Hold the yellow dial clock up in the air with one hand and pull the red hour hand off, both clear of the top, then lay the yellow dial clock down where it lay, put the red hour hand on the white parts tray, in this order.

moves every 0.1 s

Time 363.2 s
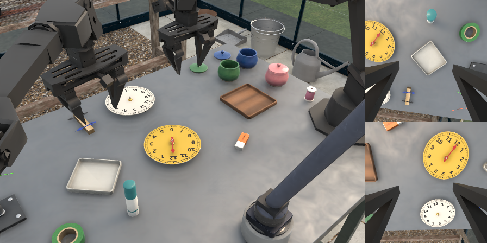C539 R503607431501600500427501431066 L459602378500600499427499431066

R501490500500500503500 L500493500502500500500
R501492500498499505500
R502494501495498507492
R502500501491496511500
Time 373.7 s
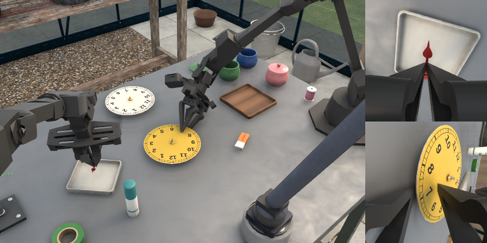C539 R499654426464560428472420447028 L447648388500599515400501492002

R498481506 L498504501
hold
R497481503
L499501500
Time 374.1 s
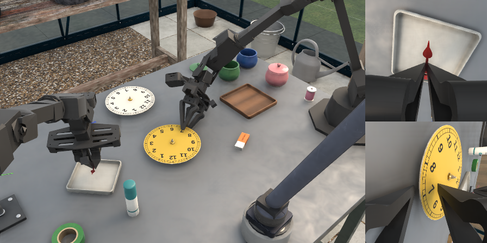C539 R500654427465560428472420447028 L447649388500599515400501492002

R499480504 L500505500501500501500
R502479506502500504506 L501510500
R505472510 L502515501
R506463514501501504513 L504518501
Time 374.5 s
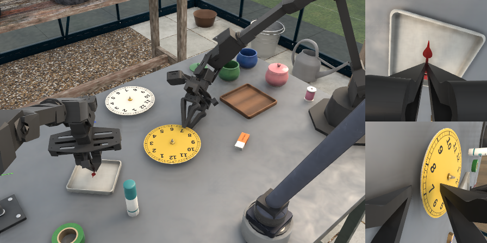C539 R501653429465561429472421446039 L447652388499599515400500492002

R507451519 L504516501
R507440521501501505506 L503512501501500500510
R508434521 L502507501501500500508
R508435520
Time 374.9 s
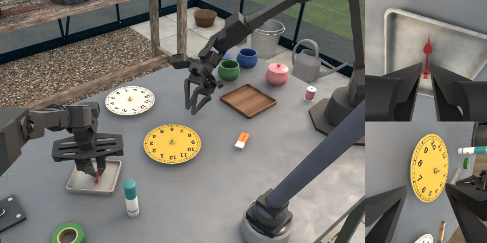C539 R504641434464560429471420447048 L448656388499599516400500492010

R505447515
R500460510502500506500
hold
hold
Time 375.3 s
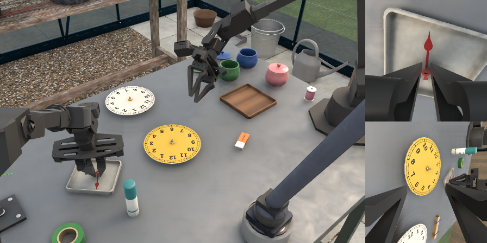C539 R505634437464561429471420447048 L448656388499599516400500492010

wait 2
L501486504502500500500
L501473506504500500512
L501458506505500500500
L502444506506500500529
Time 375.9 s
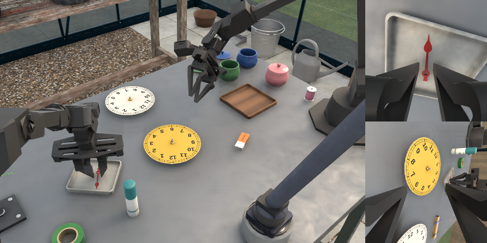C539 R505634437464561429471420447048 L448655387499599514400500492021

L502432503
L502429500506500500520
L501434499
L501444499
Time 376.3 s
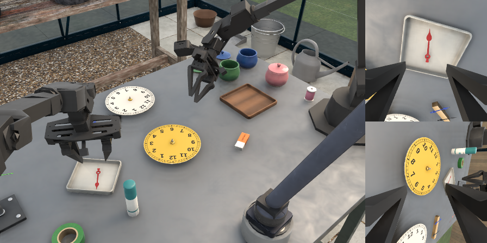C539 R505634437464561429471420447048 L448640386499599515400500492050

L501458501
hold
hold
L501480504
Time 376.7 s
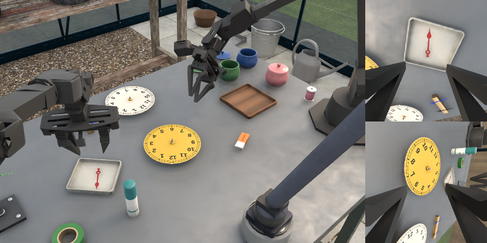C539 R505634437464561429471420447048 L448634385499599515400500492050

hold
hold
hold
hold
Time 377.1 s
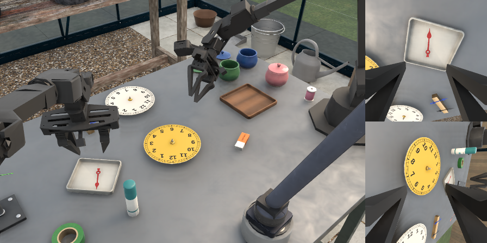C539 R505634437464561429471420447048 L448634385499599515400500492050

hold
hold
hold
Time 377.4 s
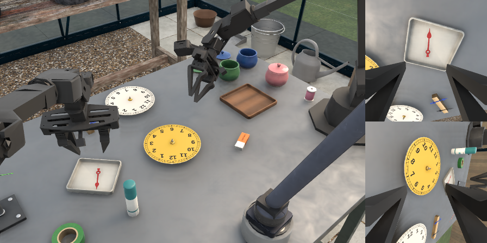C539 R505634437464561429471420447048 L448634385499599515400500492050

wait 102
R498484501
hold
hold
hold
hold
hold
hold
hold
hold
hold
hold
hold
hold
hold
hold
hold
hold
hold
hold
hold
hold
hold
hold
hold
hold
hold
hold
hold
hold
hold
hold
hold
hold
hold
hold
hold
hold
hold
hold
hold
hold
done
